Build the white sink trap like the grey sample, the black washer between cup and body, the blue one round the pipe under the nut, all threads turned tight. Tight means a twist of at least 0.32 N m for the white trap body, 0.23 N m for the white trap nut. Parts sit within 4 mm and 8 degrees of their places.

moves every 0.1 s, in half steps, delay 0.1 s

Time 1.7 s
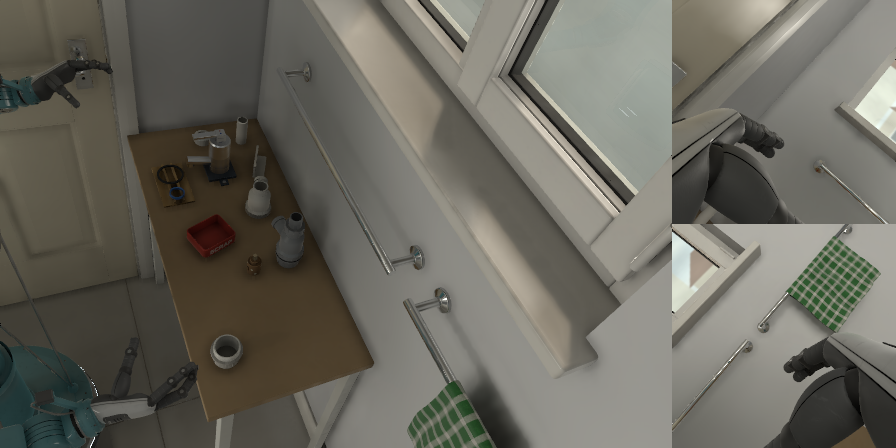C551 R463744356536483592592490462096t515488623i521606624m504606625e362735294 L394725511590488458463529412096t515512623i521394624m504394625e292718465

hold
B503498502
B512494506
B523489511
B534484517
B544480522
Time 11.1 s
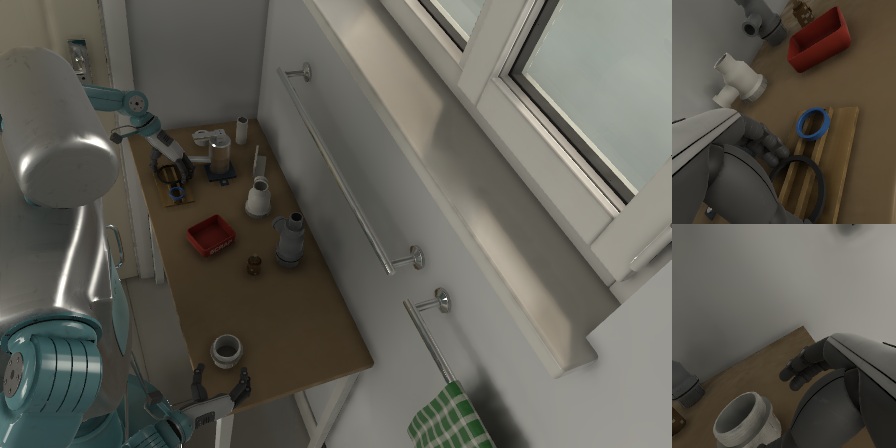C551 R489790372505531595600500494074t515502624i521591625m504591625e419749278 L435797516500600500403500526072t515498625i521411625m504410625e359718490

Lt500497500i500505500m500505500
Lt500502500i500501500m500505500
Lt500497500i500502500m500501500
Lt500491500i500505500
Lt500484500i500508500m500502499
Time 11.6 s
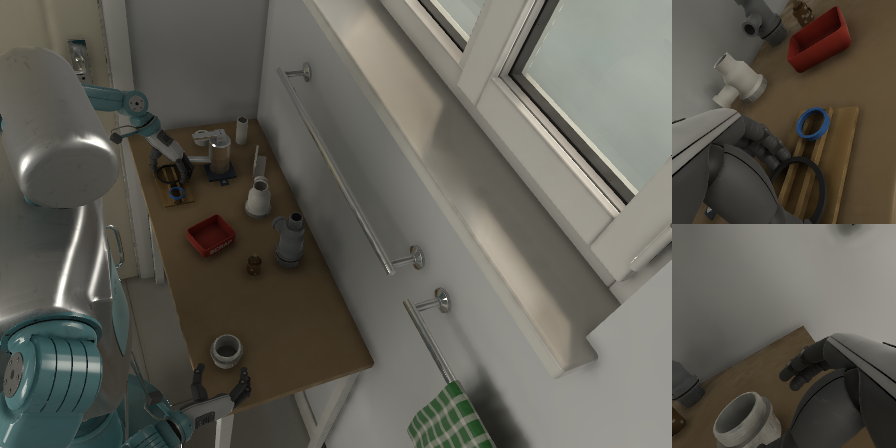C551 R489790372505531595600500494074t515502624i521591625m504591625e419749278 L435797516500600500403500526068t516498625i521415625m504415625e359718490

L501486499500502500500t500486500
L504464493500506500500t500487500i500510499m500506499
L514454469500520500500
L526458433500538500500t501487500e506472517
L538470406500554500500i499509500
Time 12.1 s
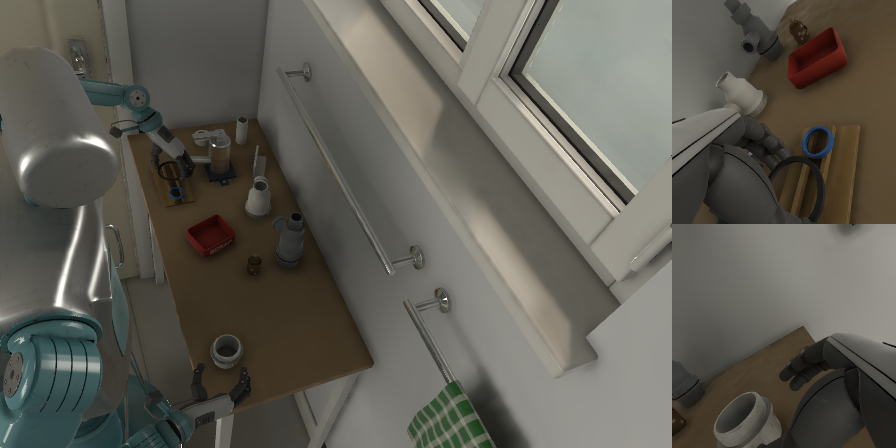C551 R489790372505531595600500494074t515502624i521591625m504591625e419749278 L437790512500600500406500535065t515496625i522417625m504415625e358716490

L546484392500562500500
L546492395500562500500
L541494406499556501500e567472546
L535494415499550501500e567476540
L534494416500544500500e553522515
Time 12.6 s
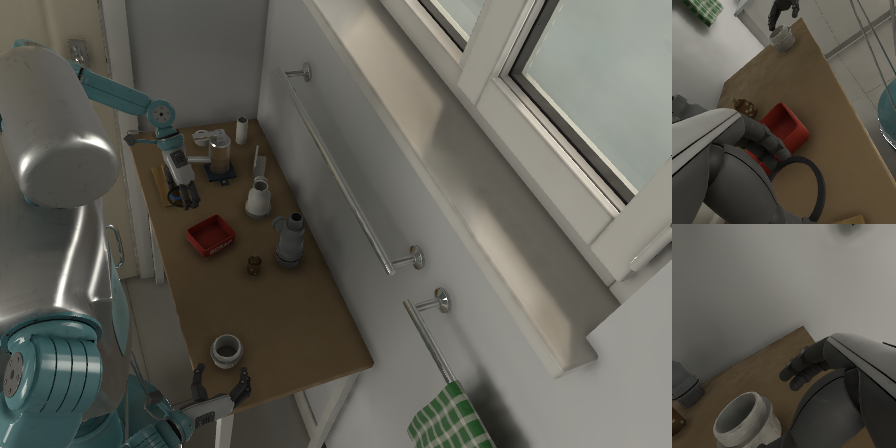C551 R489790372506531595600500494074t515502624i521591625m504591625e419749278 L448786486499600500436499577065t515496625i521416626m504415625e369709500

L537494413499540499500e539570491
L541494406499536499500e545588480
L545494396499530499500
L548492390500520500500
L548492388
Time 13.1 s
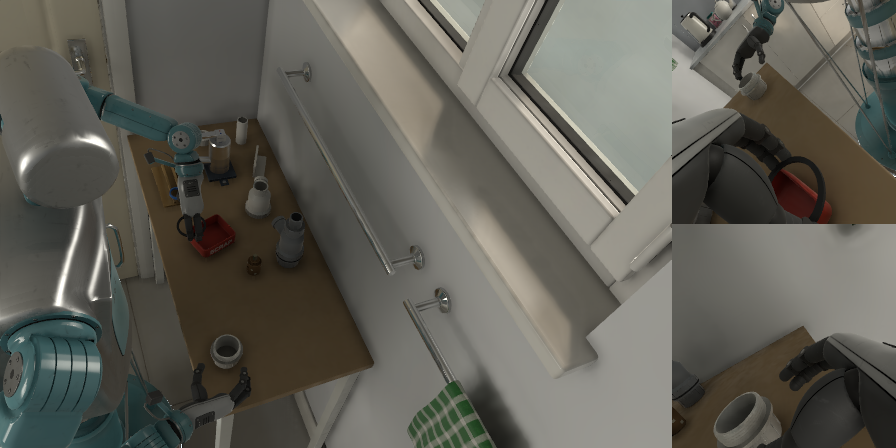C551 R489790372506531595600500494074t515502624i521591625m504591625e419749278 L458785461500600500465500593065t515496625i521416626m504415625e383724499

L548490388499496499500
L548492388499484499500
L548492388499470499500
L549492386500458500500e547574426
L548492388500446500500e542578407
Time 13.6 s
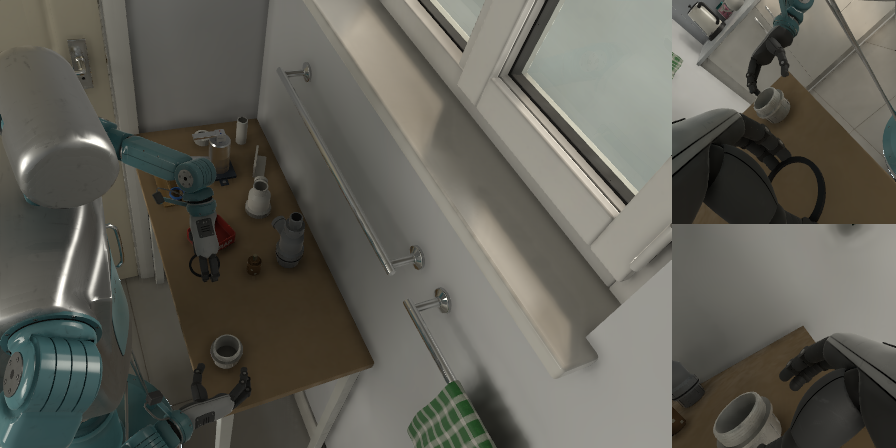C551 R489790372506531595600500494074t515502624i521591625m504591625e419749278 L471783431500600501453499588065t515496625i521416626m504415625e398742488

L548492388499436499500e536578388
L548494388499428499500
L548492388500426500500
L546494392501426499500e545536365
L544498395501430499500e545518371
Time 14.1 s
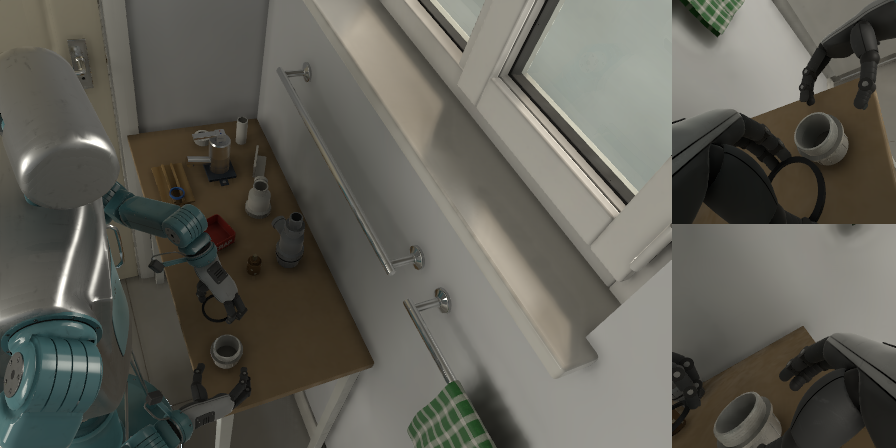C551 R489790372506531595600500494074t515502624i521591625m504591625e419749278 L484781401499600500411499547065t515496625i521416626m504415625e410761457

L537508413501442499500e529508389
L522526446501462499500
L510534476501482499500
L503524494
hold
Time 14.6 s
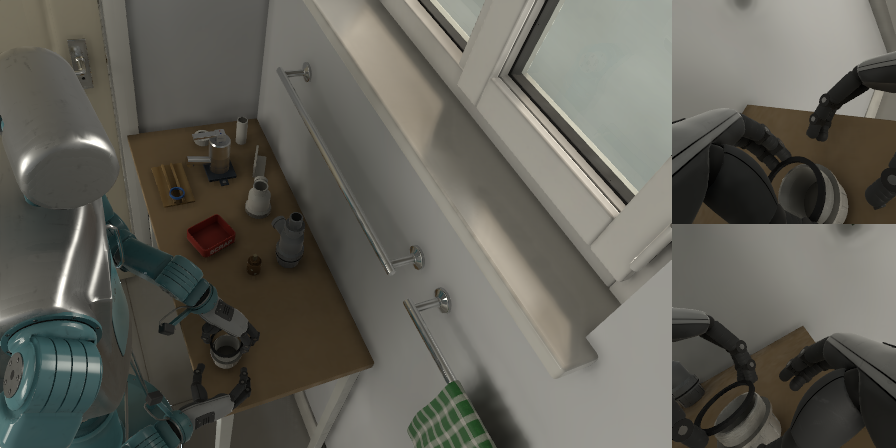C551 R489790372505531595600500494074t515502624i521591625m504591625e419749278 L490785386500600501401500511065t515496625i521416626m504415625e416763433

hold
hold
L500502500497500500500
L501504499494500500500
L501506499494500500500
L501508499496500499500
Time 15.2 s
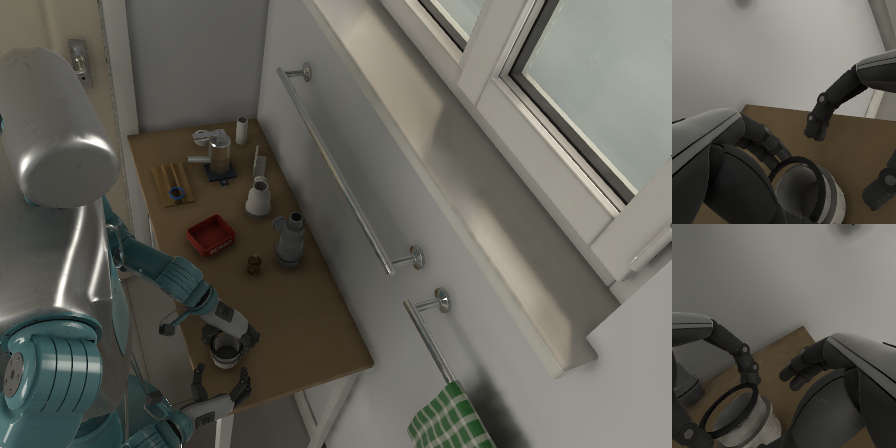C551 R489790372505531595600500494074t515502624i521591625m504591625e419749278 L490786385500600499401500512065t515496625i521416626m504415625e415764434

L501510499
L500514500
L500522500
L500524500
L500516500
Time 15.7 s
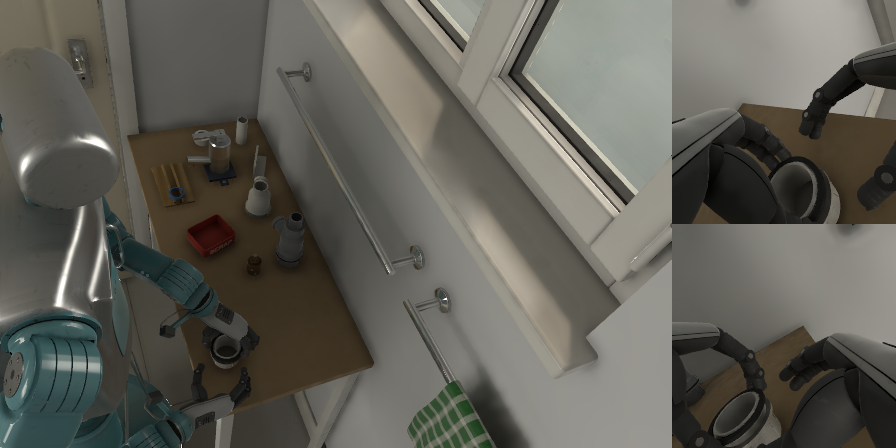C551 R489790372505531595600500494074t515502624i521591625m504591625e419749278 L490789385500600497401501512065t515496625i521416626m504415625e413764435

hold
hold
hold
L500500500499500501500t501493500i499505500m500502500
Lt499500500i500501500m500501500
Lt500501500i500499500m500499500
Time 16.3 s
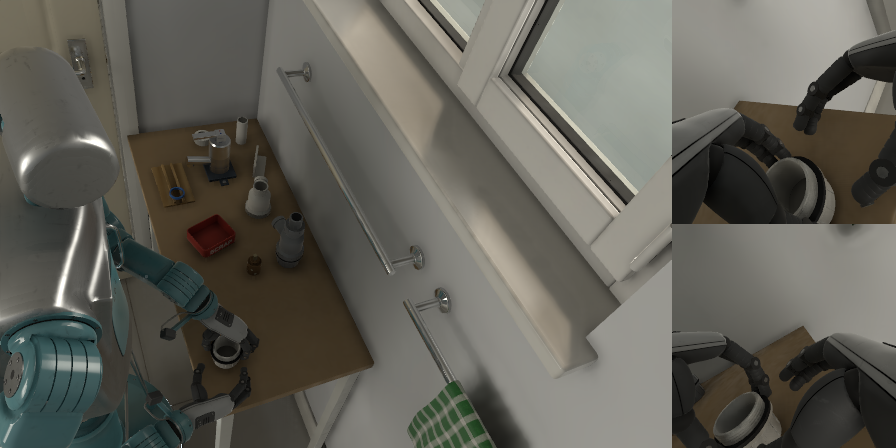C551 R489790372505531595600500494074t515502624i521591625m504591625e419749278 L490791385500600496401500511066t516496625i521416626m504415625e412764435

Lt500501500i500498500m500498500
Lt500501500i500497500m500497500
Lt500502500i500497500m500497500
Lt500508500i500489500m500490500
Lt500507500
Lt500503500
hold
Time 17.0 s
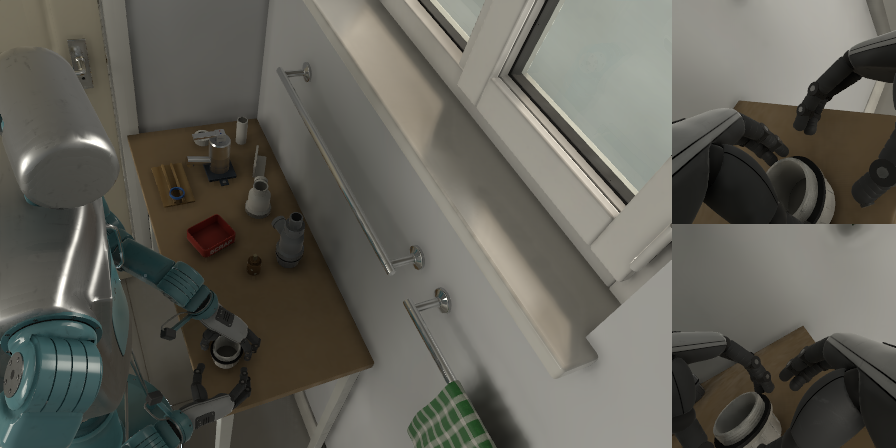C551 R489790372505531595600500494074t515502624i521591625m504591625e419749278 L490791385500600496401500511084t515504625i521405626m504406625e413764435

L499488504501504499500
L500466514503510497500
L501454537507524496500
L500456566513546496500
R500508506 L501462588517564494500
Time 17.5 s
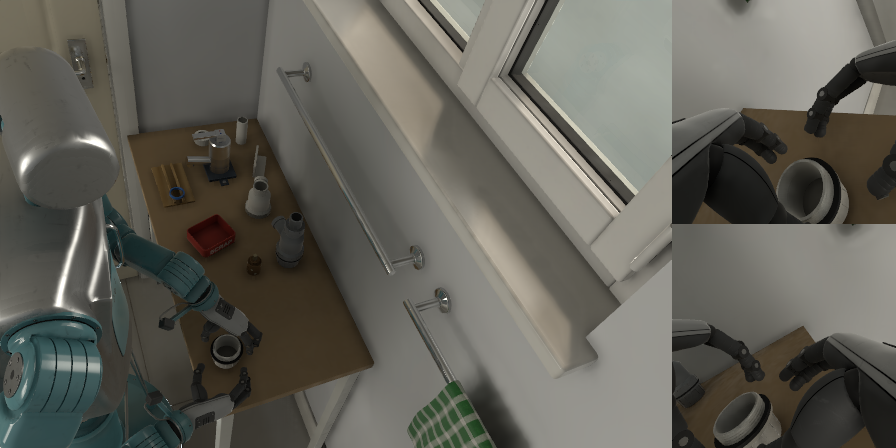C551 R489790372505530595600500494074t515502624i521591625m504591625e419749278 L490785389502600499402502520085t515504625i521403626m504403625e414764439

R502522516 L501462599520570494500
R502530524 L500462603521572493500
R502530530 L500462606520572491500
R502524533499500501500 L499462610518566490500
R502514535 L498462617515554487500
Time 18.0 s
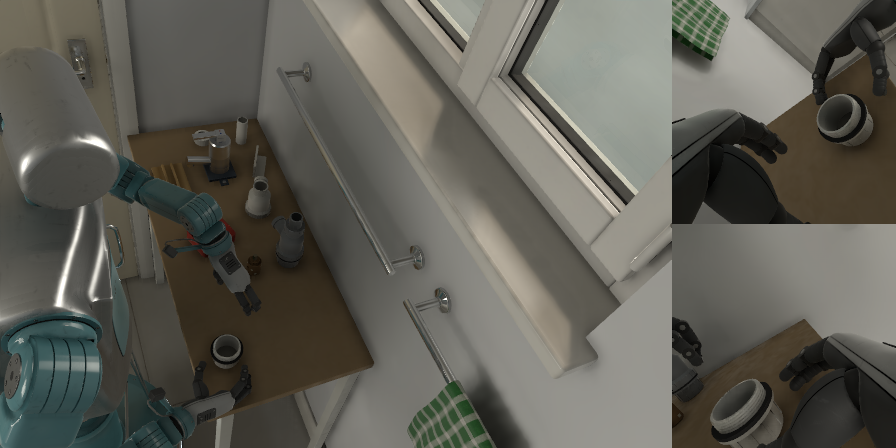C551 R489796376506530595600500494074t515502624i521591625m504591625e420752283 L491775414512598512431499573085t515504625i521403626m504403625e419753471

R501506534 L499468622512538484500
R502500533 L498474623508520480500
R500500525 L498478623501498476500
L498484623495476473500
L499490622490458470500
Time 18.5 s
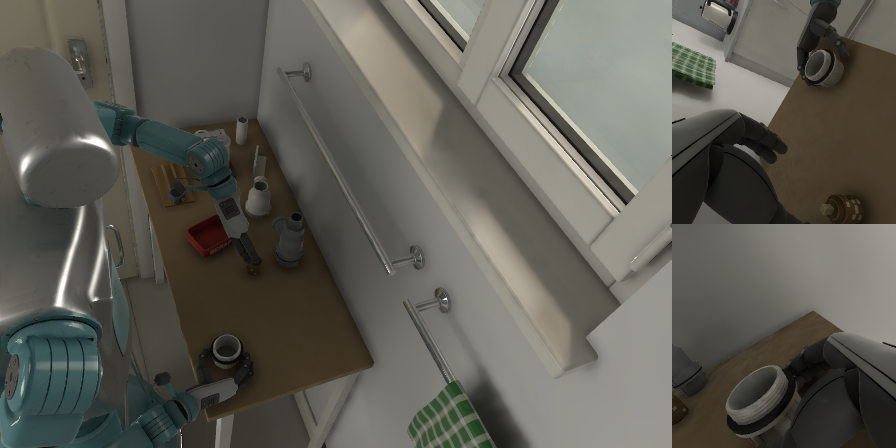C551 R490798385505531595600500494074t515502624i521591625m504591625e420756290 L491767446532593516454501589085t515504625i521403626m504403625e406734494

L499496613484444468500
L500498603481438468500e408496486
L501500596480436469500
L501500593480434469500
L500502592480436469500
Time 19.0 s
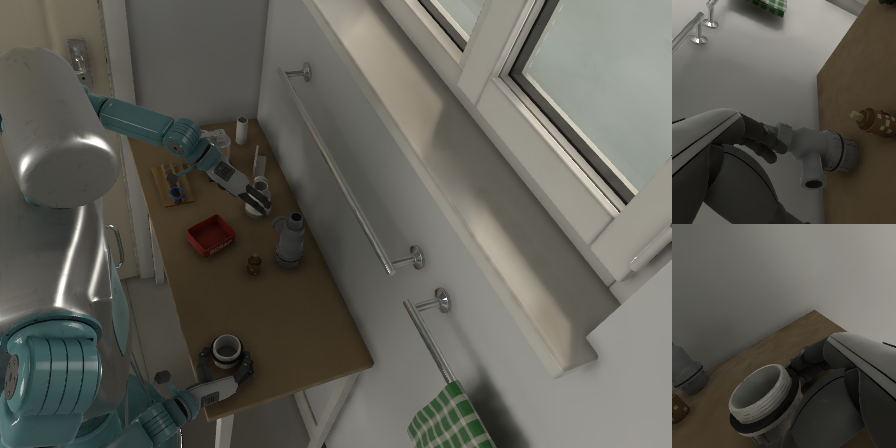C551 R490798385505531595600500494074t515502624i521591625m504591625e420756291 L492765475547585523422529556085t515504625i521403626m504403625e381729495

L500504581483444475500
L498504562487456482500
L499504538491470489500
L500502517
L501500504499496499500
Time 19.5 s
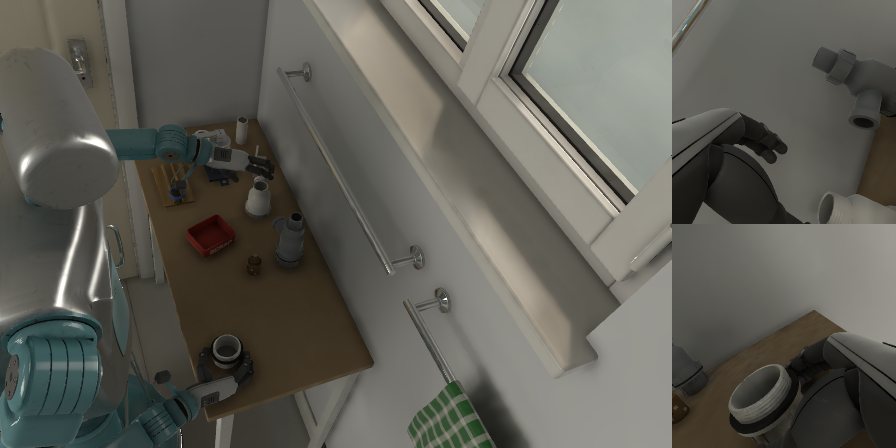C551 R490798385505531595600500494074t515502624i521591625m504591625e420756291 L492765494552579533415550514085t515504625i521403626m504403625e375746476

hold
L501502499
Rt500503500i500496500m500497500 Lt500498500i500502500m500503500
Rt500505500i500494500m500495500 L503504500496500507500t500492500i500508500m500509500
Rt500505500m500495500 L506506503490500513500t500489500i500511500m500512500
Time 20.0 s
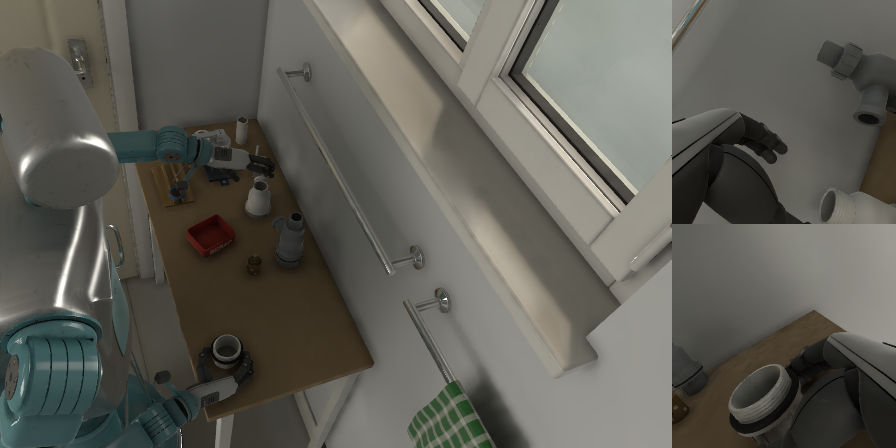C551 R490798385505531595600500494071t515503624i521590625m504590625e420756291 L492765494551579533414550512083t515503625i521404626m504404625e375747475

Rt500505500i500494500m500495500 L511510505486500520500t500489500i500511500m500512500
Rt500505500i500494500m500495500 L514512508483500526500t500490500i500509500m500505500
Rt500505500i500494500m500495500 L516512510482500530500t500497500i500504500m500505500
Rt500505500i500495500m500495500 L516514510482500530500t500497500i500503500
Rt500499500i500499500m500495500 L516514510479500530500i500502500m500501500e554484530
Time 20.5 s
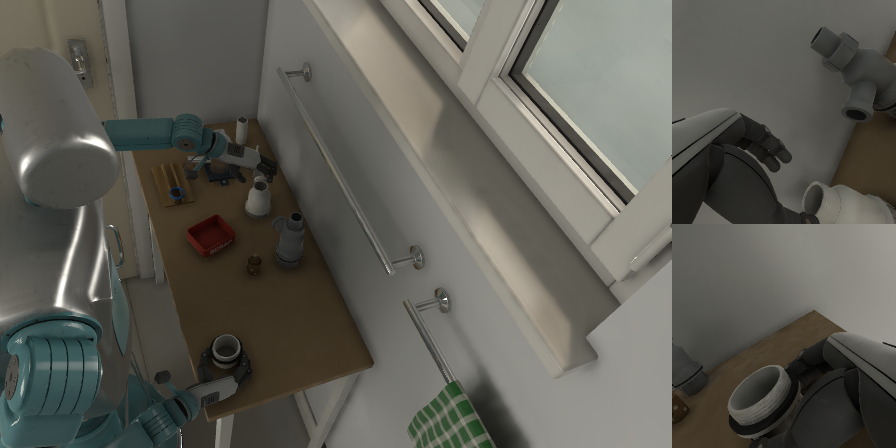C551 R490798385505531595600500494056t515510624i521581625m504582625e420756291 L494769496533592521406532506057t516489625i521418626m504417625e384743484

Rt500499500m500495500 L514514511479500530500t500487499i500509499m500504499e557486525
Rt501514499i500491499m500496499 L514514511482500530500t499500500i500501500m500501500e558484523
Rt502531495i500482497m500493498 L514516508483500529500t500490499i500506499m500504500
Rt503542489i499475495m500489497 L513518507485500524500t500505500i500496500m500499501
Rm500488497 L511520505486500520500t500503500
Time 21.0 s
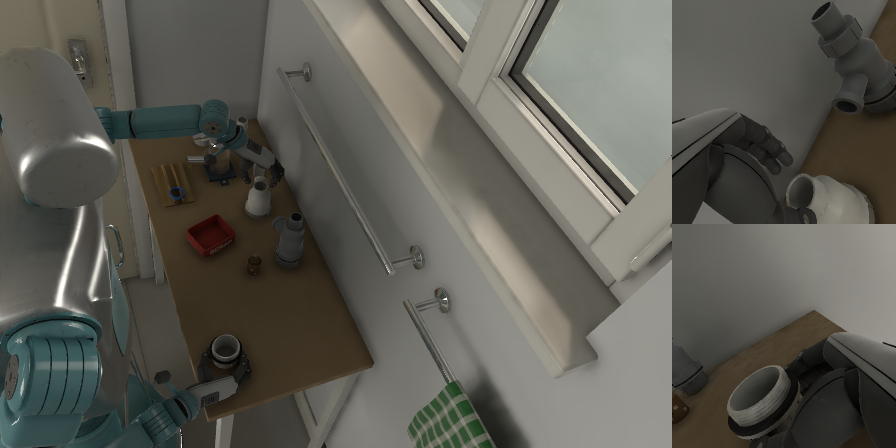C551 R490798385505531595600500494052t515512624i521579625m504580625e420756291 L497773497507600505400507503045t515483624i521423625m504421625e398739491

Rt503541489i499473494m500485497 L506528503492500511500
Rt503540489 L501534501
L500524500
hold
hold
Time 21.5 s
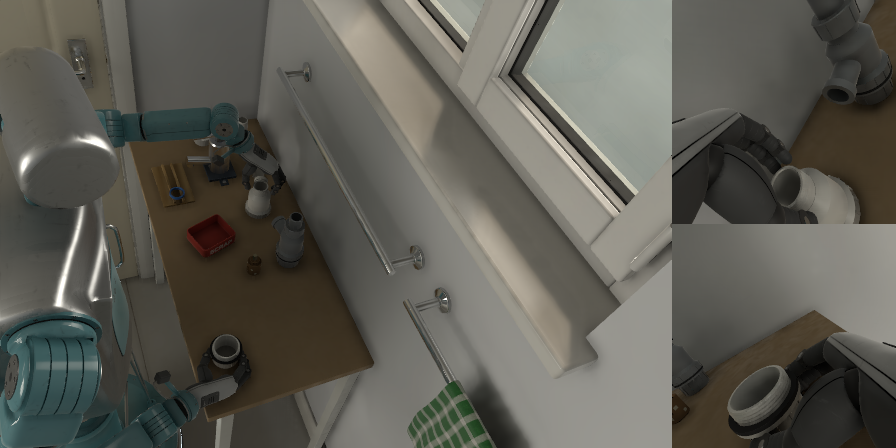C551 R490798385505531595600500494051t515512625i521579625m504579625e420756291 L498779498500600500400500503052t515487624i521420625m504420626e404740490

L500500500
hold
Lt500494500i500505500m500506500
hold
Li500505500
Lt500496500i500505500m500506500
Lt500496500i500505500m500506500
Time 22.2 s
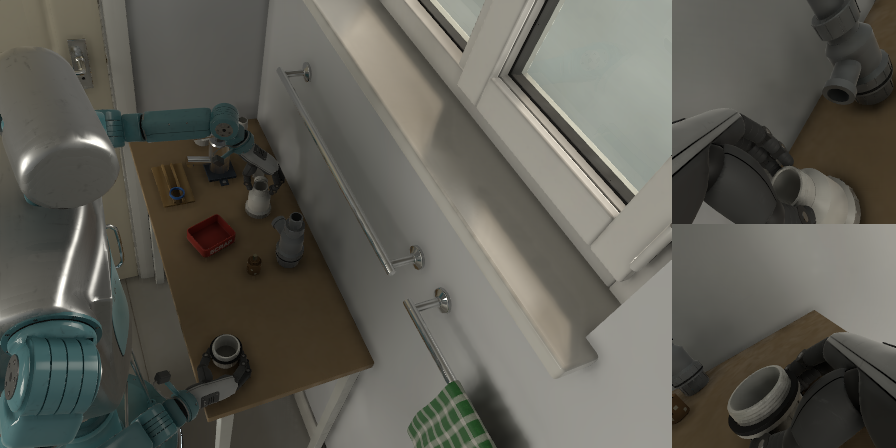C551 R490798385505531595600500494051t515512625i521579625m504579625e420756291 L498779498500600500400500503041t515481624i521425625m504425626e404740490

Lt500496500m500506500
Lt500496500i500504500m500506500
Lt500501499i500504500m500501499
Lt500501500i500504500
Lt500492499m500504499
Lt502476495i499510497m501509498
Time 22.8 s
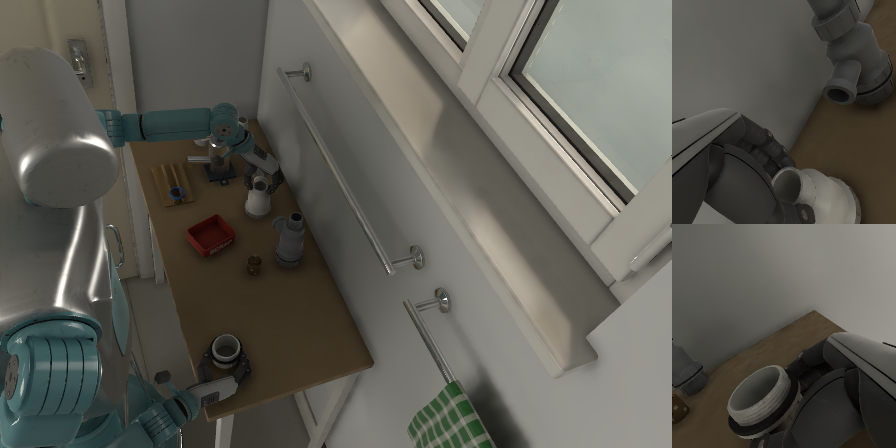C551 R490798385505531595600500494051t515512625i521579625m504579625e420756291 L498779498500600500400500503035t515481624i521431625m504430625e404740490

Lt502474494i499512497
Lt502473492i499514495m501511496e497488511
Lt502472491i500515495m500512496e495466528
Le492448540
Le495444540
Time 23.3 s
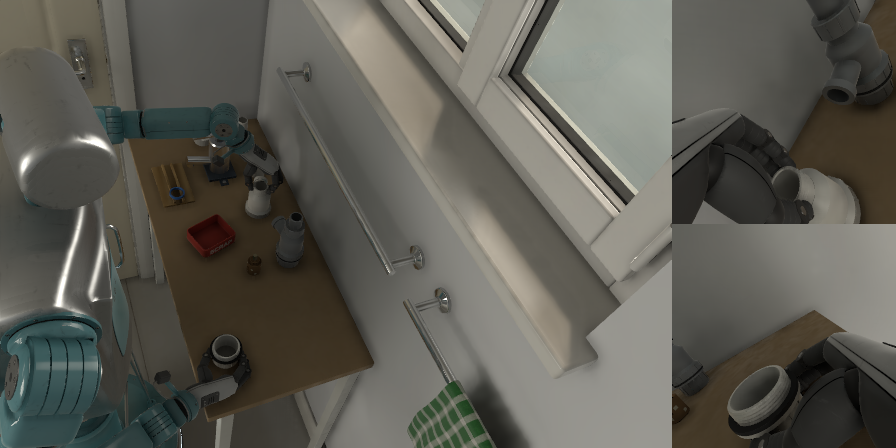C551 R490798385505531595600500494051t515512625i521579625m504579625e420756291 L498779498500600500400500503031t516477624i521432625m504431626e403737493

Le498444537
Le502446533
Le505450527
Le506454523
Le509456520
